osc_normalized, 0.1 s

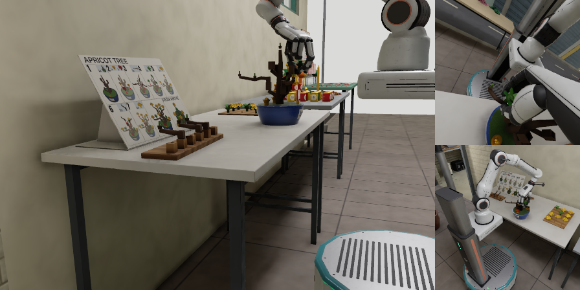R 432 -186 955, -1 -4 -100, -94 35 0, 17, tips 21 48 174, 34 90 178, 8 82 174, -14 61 79, -31 59 73. Base. Camera 128 1374 945, 39 -90 -19, -92 -39 -2

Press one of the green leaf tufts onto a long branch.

[0.000, 0.000, 0.000, 0.000, 0.000, 0.000, 0.61, 0.000, -0.040, 0.007, 0.000, 0.026, 0.000, 0.000, 0.044, 0.007, 0.001, -0.009, 0.015, -0.004, -0.006, 0.012, 0.000, 0.000, 0.000]
